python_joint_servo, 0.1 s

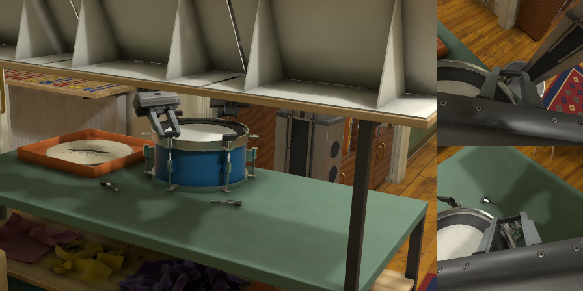R joints 92 18 -122 88 -9 2 -87, 615 27 978, 26 72 -65, 94 -34 0, 35. L joints 90 19 -115 110 -31 27 -131, 330 -10 977, -56 -52 -65, -68 73 1, 35. Torso joints 798. Base. Camera 1733 1101 1386, -75 -61 -27, -64 77 3
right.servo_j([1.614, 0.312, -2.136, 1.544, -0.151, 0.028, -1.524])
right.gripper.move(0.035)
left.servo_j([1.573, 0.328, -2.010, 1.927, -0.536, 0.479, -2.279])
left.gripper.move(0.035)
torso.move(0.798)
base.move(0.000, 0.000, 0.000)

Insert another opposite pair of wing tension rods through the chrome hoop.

right.servo_j([1.617, 0.314, -2.134, 1.548, -0.152, 0.025, -1.522])
right.gripper.move(0.000)
left.servo_j([1.575, 0.329, -2.009, 1.927, -0.534, 0.485, -2.283])
left.gripper.move(0.000)
